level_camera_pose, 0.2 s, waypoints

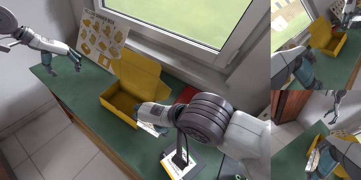R 85 454 218, 15 97 18, -81 2 59, 98, tips 21 0 154, 30 120 154, 6 116 155. L -295 401 446, 0 100 0, -90 0 -44, 77, tips 21 -9 153, 30 -106 155, 5 -106 154. Base. Camera 1347, 4 76 65, 100 -6 0
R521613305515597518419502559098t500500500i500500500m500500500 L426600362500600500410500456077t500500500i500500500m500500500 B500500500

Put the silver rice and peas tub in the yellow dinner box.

R511614314515597519419501559083t501513501i499488501
